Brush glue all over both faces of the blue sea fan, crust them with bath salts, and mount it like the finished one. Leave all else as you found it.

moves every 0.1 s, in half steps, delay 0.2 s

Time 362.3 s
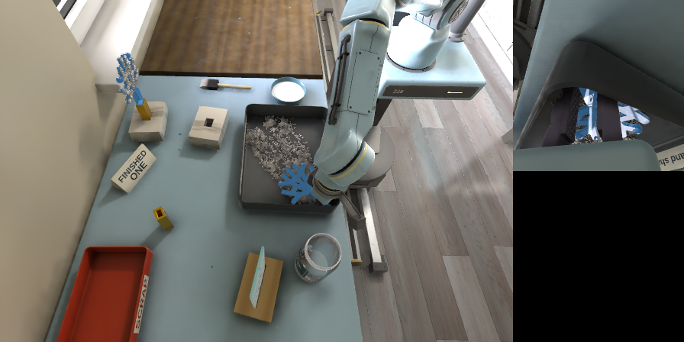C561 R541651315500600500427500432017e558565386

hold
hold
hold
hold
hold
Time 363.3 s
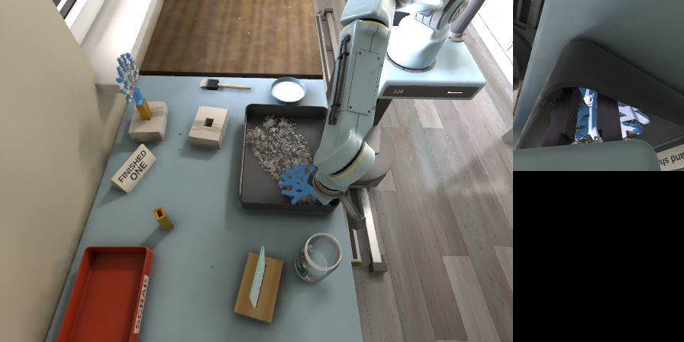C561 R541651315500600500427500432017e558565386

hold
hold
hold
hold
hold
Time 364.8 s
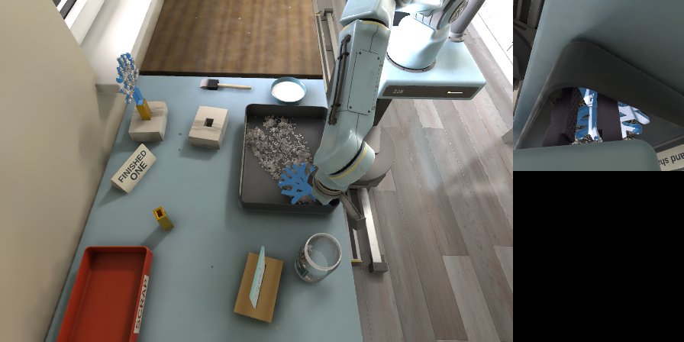C561 R541651315500600500427500432017e558565386

hold
hold
hold
hold
hold
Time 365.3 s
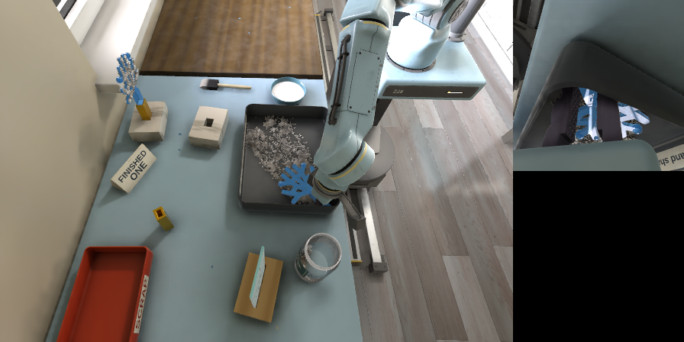C561 R541651315500600500427500432017e558565386

hold
hold
hold
hold
hold
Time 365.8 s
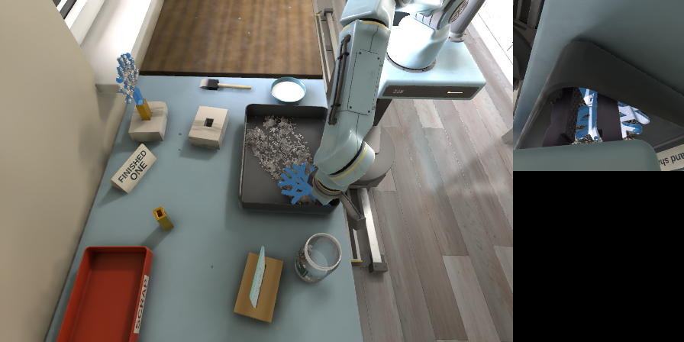C561 R541651315500600500427500432017e558565386

hold
hold
hold
hold
hold
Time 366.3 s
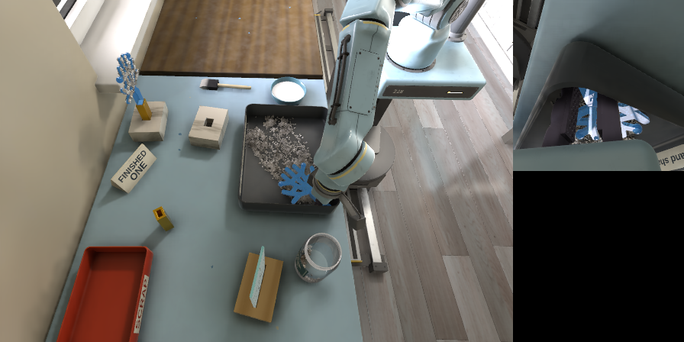C561 R541651315500600500427500432017e558565386

hold
hold
hold
hold
hold
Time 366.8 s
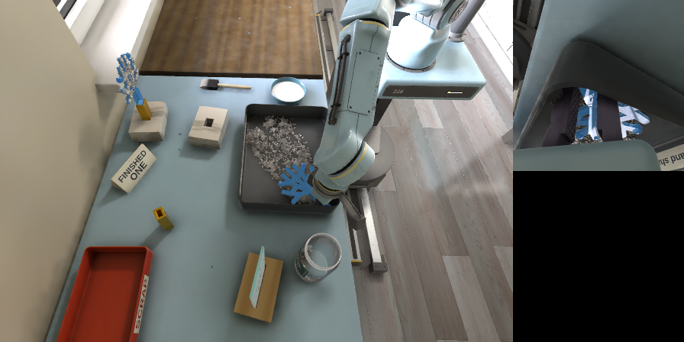C561 R541651315500600500427500432017e558565386

hold
hold
hold
hold
hold
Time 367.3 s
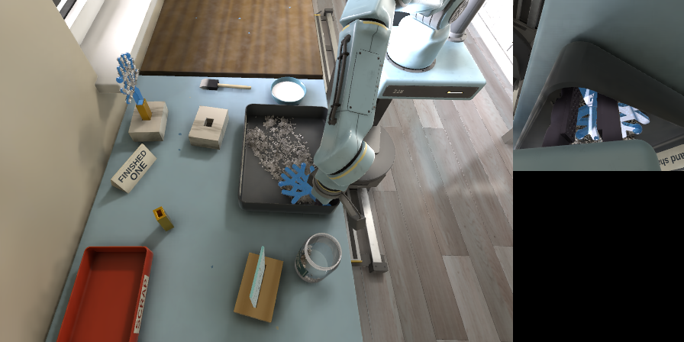C561 R541651315500600500427500432017e558565386

hold
hold
hold
hold
hold
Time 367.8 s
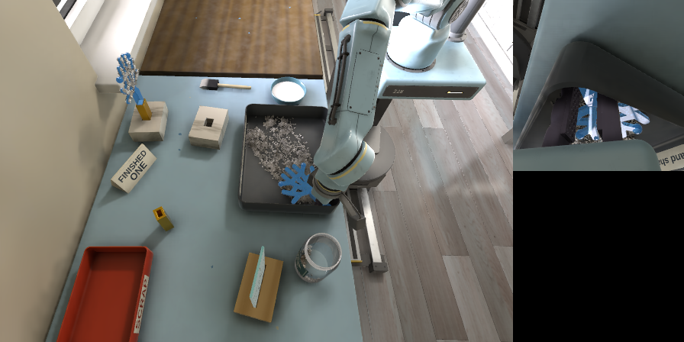C561 R541651315500600500427500432017e558565386

hold
hold
hold
hold
hold
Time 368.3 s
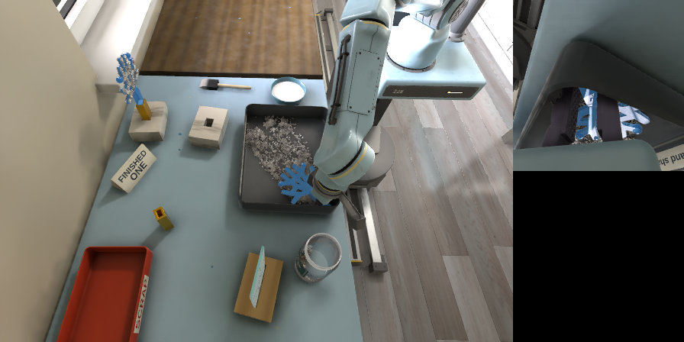C561 R541651315500600500427500432017e558565386

hold
hold
hold
hold
hold
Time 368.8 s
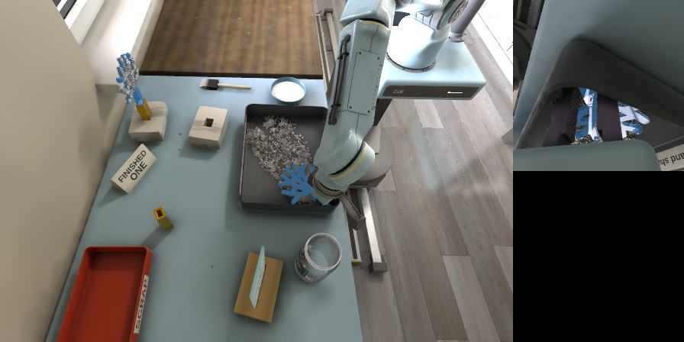C561 R541651315500600500427500432017e558565386

hold
R500504500501500501505
hold
R500502500500500500500
hold
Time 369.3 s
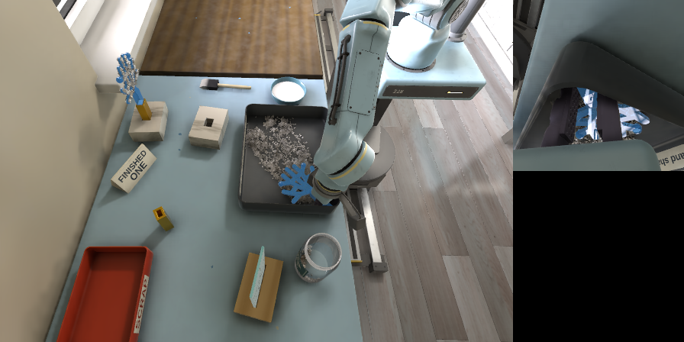C561 R541652315500600500427500432023e559565385

hold
R499500499
hold
hold
R499496499
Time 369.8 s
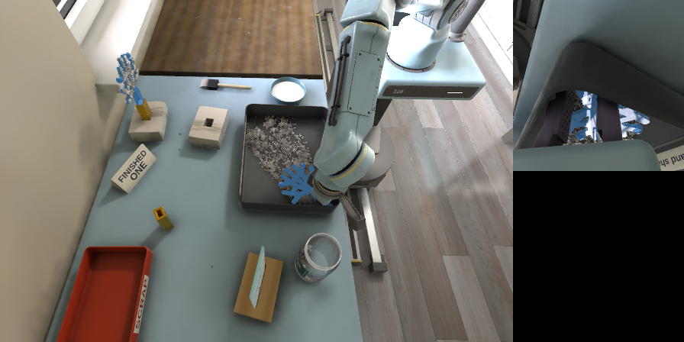C561 R541652315500600500426500432022e558565386

R499488499
R500476500
R500462500e502482510
R499450501500496500500e502476515
R495442509499490499500e501470523
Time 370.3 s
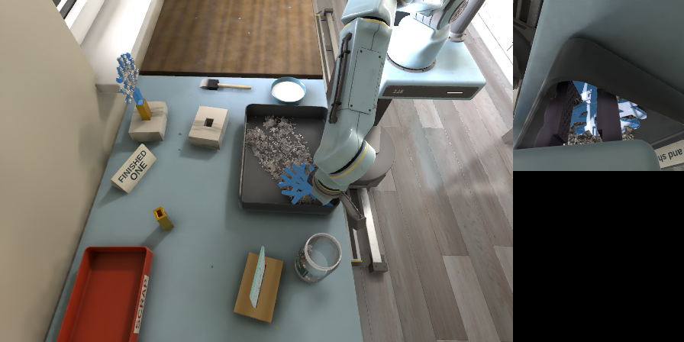C561 R541649315500600500427500432022e559563386

R491446519498480496500
R485456532495466493500
R481468542494454489503
R478478552494442486500
R475486558494436486500e461500559
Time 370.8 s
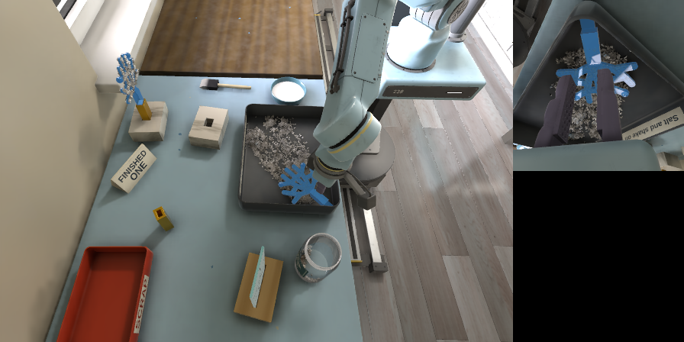C561 R539636319503600498438500421022e558556393

R472488561495434485500e461508556
R473490564498432485500e469510547
R473490564501432484500e475510537
R474490562501434484500e480510528
R473490564503434484500e484510521
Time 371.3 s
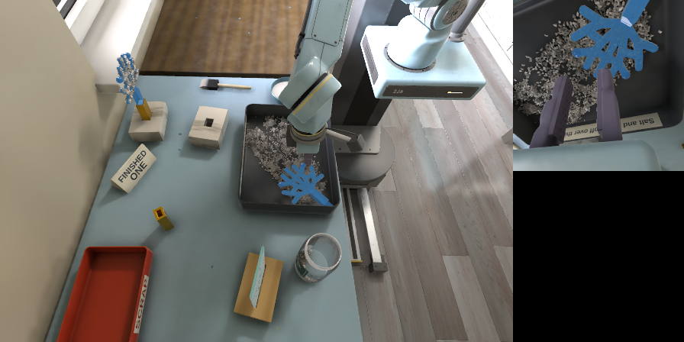C561 R532631334517598500493501400025e548556408

R473494564505432486500
R471494565506432487500
R470494567509432487500
R468494566511434488500
R468496566512432489500
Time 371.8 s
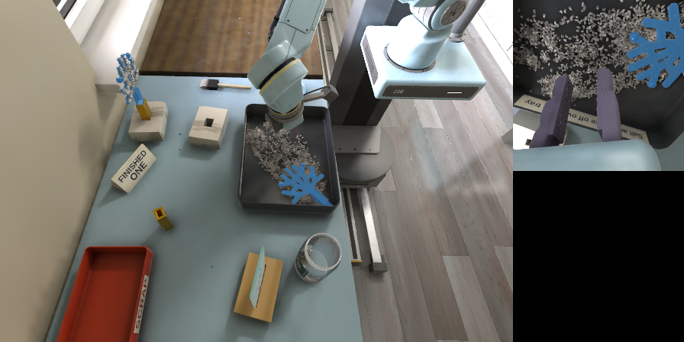C561 R523629354526595520558501419025e545557414

R468498566514432491500e503492505
R468498566515432492500e503490508
R466500566514432494500
R464500564515432495500
R463502563517434499500
